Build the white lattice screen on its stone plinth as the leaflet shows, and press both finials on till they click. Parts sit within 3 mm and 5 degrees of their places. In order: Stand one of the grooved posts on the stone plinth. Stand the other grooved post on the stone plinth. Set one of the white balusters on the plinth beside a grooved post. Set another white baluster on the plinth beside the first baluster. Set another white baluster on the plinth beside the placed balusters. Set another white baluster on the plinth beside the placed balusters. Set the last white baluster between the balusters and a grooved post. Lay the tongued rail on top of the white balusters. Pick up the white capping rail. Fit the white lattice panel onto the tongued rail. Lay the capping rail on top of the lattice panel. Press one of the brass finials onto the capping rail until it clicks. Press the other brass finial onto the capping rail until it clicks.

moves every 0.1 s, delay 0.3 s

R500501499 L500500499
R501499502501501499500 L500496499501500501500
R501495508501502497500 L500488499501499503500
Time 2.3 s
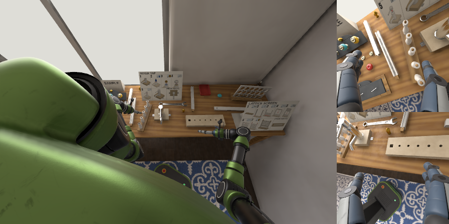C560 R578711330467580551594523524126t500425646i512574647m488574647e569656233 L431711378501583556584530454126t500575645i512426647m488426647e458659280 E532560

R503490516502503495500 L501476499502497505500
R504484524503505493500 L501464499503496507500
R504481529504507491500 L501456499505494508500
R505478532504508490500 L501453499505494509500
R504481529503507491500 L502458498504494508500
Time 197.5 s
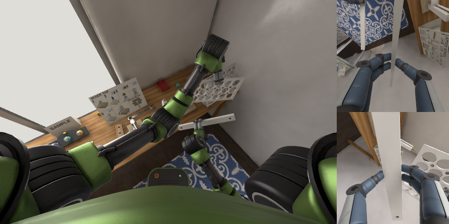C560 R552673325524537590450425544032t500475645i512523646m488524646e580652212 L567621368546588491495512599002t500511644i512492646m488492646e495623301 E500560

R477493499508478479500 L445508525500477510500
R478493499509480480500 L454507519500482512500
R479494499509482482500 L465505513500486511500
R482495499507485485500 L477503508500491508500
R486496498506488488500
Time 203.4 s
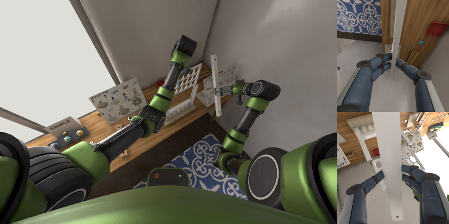C560 R576637361432560543429461441031t500475645i512524646m488524646e571655268 L530633395529595514447504585002t500511645i512492646m488492646e485624307 E500560

hold
L500500498
hold
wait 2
L499500498500500501500
L498500499
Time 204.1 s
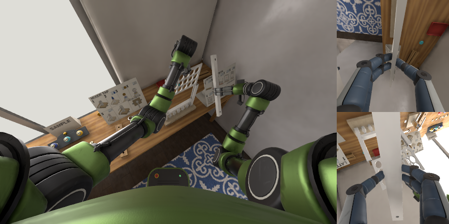C560 R576637361432560543429461441031t500475645i512524646m488524646e571655268 L530633395529595514447504585002t500511645i512492646m488492646e485624307 E500560

hold
Lt500484492i500515493
hold
hold
hold
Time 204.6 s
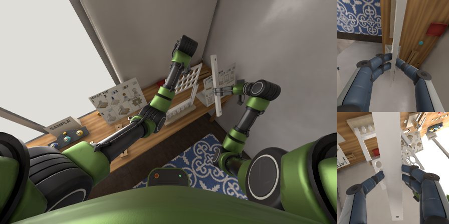C560 R576637361432560543429461441031t500475645i512524646m488524646e571655268 L530633395528595513447504585002t500511645i512492646m488492646e485623307 E500560

hold
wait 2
L498501499
L498503499
L498505499
L499506499
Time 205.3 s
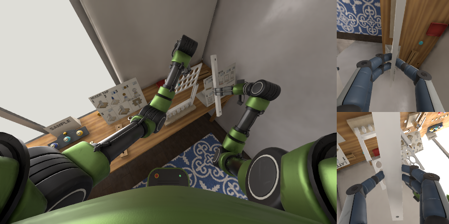C560 R576637361432560543429461441031t500475645i512524646m488524646e571655268 L530633395528595513447504585002t500511645i512492646m488492646e485623307 E500560

L501505500
L501504500
L500505499
L499506498
L497507497501500499500
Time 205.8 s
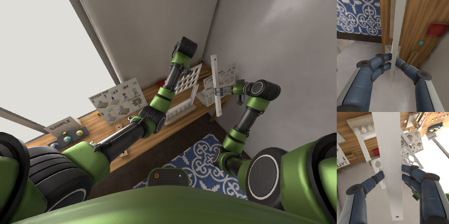C560 R576637361432560543429461441031t500475645i512524646m488524646e571655268 L530635396528595514447504585002t500511645i512492646m488492646e485624307 E500560

L496506496501500498500
L494506496501500498500
L495504496
hold
hold
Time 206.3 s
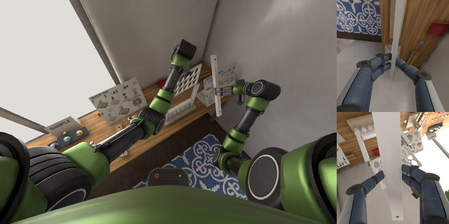C560 R576637361432560543429461441031t500475645i512524646m488524646e571655268 L530637395529595514447504585002t500511645i512492646m488492646e484625306 E500560

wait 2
L498500499
L498495499
L498490499
L499484499
L499482499
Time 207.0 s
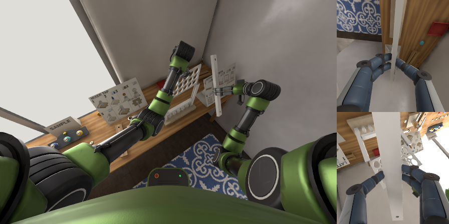C560 R576637361432560543429461441031t500475645i512524646m488524646e571655268 L529638395530594515447504585002t500511645i512492646m488492646e483627305 E500560

L499481499
L498483499
L495489503
L492494508
L490498512
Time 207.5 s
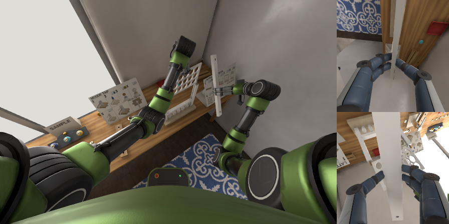C560 R576637361432560543429461441031t500475645i512524646m488524646e571655268 L529632395530594515447504585002t500511645i512492646m488492646e484624307 E500560

L489499514
L489500513
L490500512
L492500508
hold
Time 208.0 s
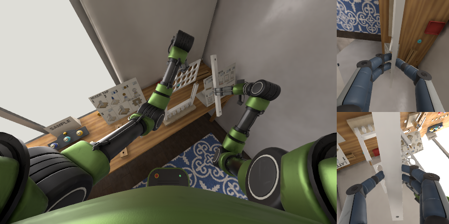C560 R576637361432560543429461441031t500475645i512524646m488524646e571655268 L527629399530594514447504585002t500511645i512492646m488492646e484622310 E500560

L498500500501500499500
hold
L499500498
hold
hold
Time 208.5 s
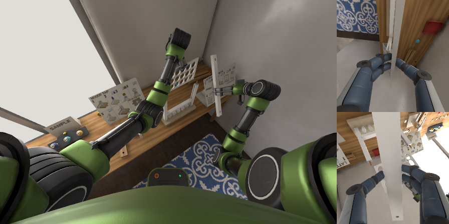C560 R576637361432560543429461441031t500475645i512524646m488524646e571655268 L524629402530594515447504585002t500511645i512492646m488492646e483620311 E500560

R488503496501502500500
R475506493501504500500
R458510488501507501500
R445512484502508502500
R434514480503509503500
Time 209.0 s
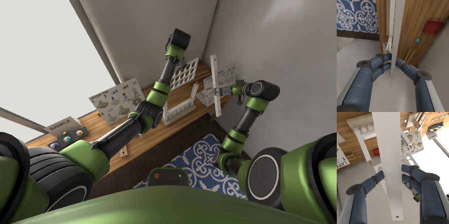C560 R574637361433559544428461442031t500475645i512524646m488524646e571655267 L524629402531594515447504585002t500511645i512492646m488492646e482620311 E500560

R428516477503508504500i500478492m500480493
R426517474503507505500
R427519472504505507500
R430521470504504511500
R434523467503503516500
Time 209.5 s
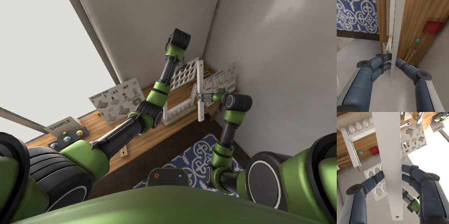C560 R550643355436556553423461450031t500475645i512524646m488524646e560659251 L524629402531594515447504585002t500511645i512492646m488492646e483620311 E500560

R445524467501504523500
R457524468498505528500
R471522472496506532500
R482520476493506533500
R490517481492507533500
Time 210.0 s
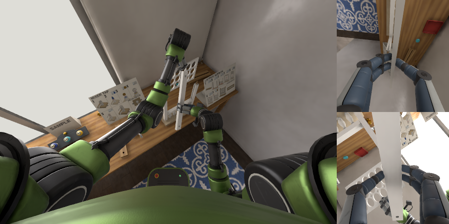C560 R522651343430540560429447453031t500475645i512524646m488524646e561658225 L525629402531594515447504585002t500511645i512492646m488492646e483620312 E500560

R494515484490508532500
R497513486490508532500
R499513487489508532500
R500511488489509531500
R501510489488509531500
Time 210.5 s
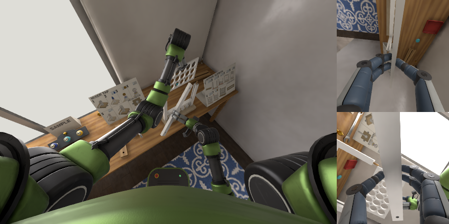C560 R515658334425511565459415467031t500475645i512524646m488524646e565653209 L524629403531594515447504585002t500511645i512492646m488492646e483620312 E500560

R503510490488509530500
R504509491488509530500
R505509491488509530500
R506509492488509531500
R507508492488509531500
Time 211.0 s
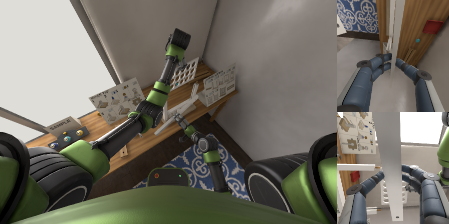C560 R516662330435490575499401486031t500475645i512524646m488524646e564649201 L524629403531594515447504585002t500511645i512492646m488492646e483620312 E500560

R507508493488508530500
R508507493487508530500
R508507493487508530500
R509507493487508530500
R510507494487508530500
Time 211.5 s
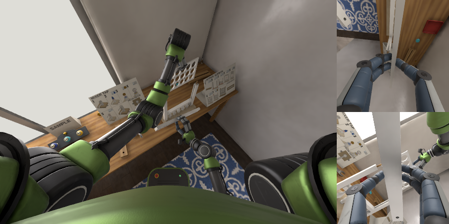C560 R519665328453478586542409500031t500475645i512524646m488524646e565647196 L524629403531594515447504585002t500511645i512492646m488492646e483620312 E500560

R510507495487508530500
R510507495487508530500
R510507495487508530500
R511506495487509530500
R511506496487508529500
